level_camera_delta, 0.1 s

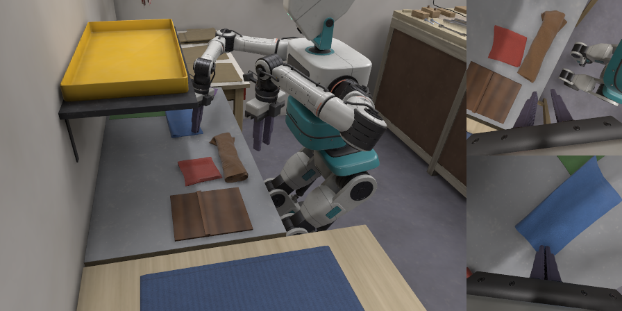R -142 739 1274, -15 99 -3, 54 11 84, 2. L 98 614 974, -2 100 9, 69 -5 73, 35. Base. Camera 756, 1 56 83, 100 -1 0

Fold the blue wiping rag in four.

R493500498500500500504 B500500500
